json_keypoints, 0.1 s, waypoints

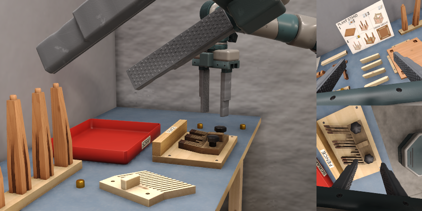R 671 -261 139, -1 0 -100, -95 30 0, 60. L 436 508 351, 81 20 -55, 8 -97 -24, 128. Base. Camera 185 825 397, 51 -83 -20, -85 -52 0
{"right": {"points": [671.9, -261.1, 258.9, 709.5, -273.3, 138.7, 633.1, -249.3, 139.1]}, "left": {"points": [339.0, 483.3, 416.7, 441.9, 436.2, 332.6, 430.6, 579.2, 368.7]}, "base": [0.0, 0.0, 0.000]}

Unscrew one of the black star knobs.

{"right": {"points": [671.6, -261.1, 238.2, 704.9, -271.3, 118.0, 637.0, -250.7, 118.4]}, "left": {"points": [339.2, 483.0, 416.5, 442.2, 435.9, 332.5, 430.8, 578.9, 368.7]}, "base": [0.1, -0.2, 0.000]}
